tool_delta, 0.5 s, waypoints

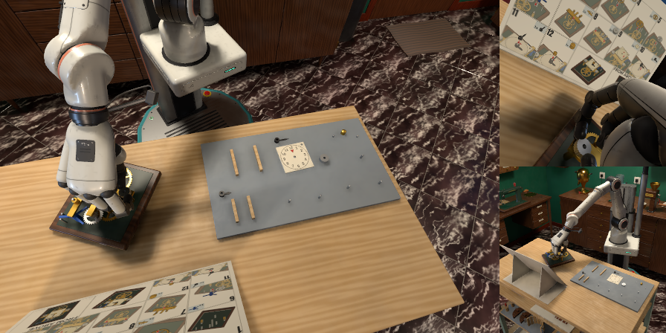R -263 598 252, 0 100 0, -4 0 -100, 1, tips 12 49 154, 36 81 156, 9 63 101, -14 59 90, -30 58 82. Base. Camera 661, 4 87 49, 100 -5 0

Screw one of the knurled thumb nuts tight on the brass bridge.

R500500500500500500499t513500498i490500499m500500500l500500500
